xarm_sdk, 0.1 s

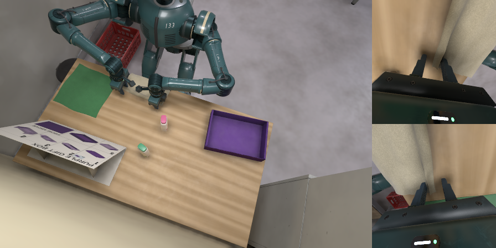R 400 -99 834, 0 1 -100, 100 -1 0, 38. L 416 101 834, 0 -1 -100, -100 0 0, 38. Base. Camera 860 347 1883, -34 -6 -94, -32 94 5
right.set_servo_cartesian([399.8, -99.4, 834.3, -179.8, -0.3, 89.4])
right.set_gripper_position(290)
left.set_servo_cartesian([415.8, 101.3, 834.4, -179.8, -0.5, -89.9])
left.set_gripper_position(290)
base.move(0.0, 0.0, 0.0)

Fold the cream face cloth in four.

right.set_servo_cartesian([414.5, -100.8, 831.3, -180.0, -0.3, 89.6])
right.set_gripper_position(289)
left.set_servo_cartesian([428.3, 100.1, 831.4, -179.8, -0.5, -90.0])
left.set_gripper_position(289)
base.move(0.1, 0.1, 0.0)
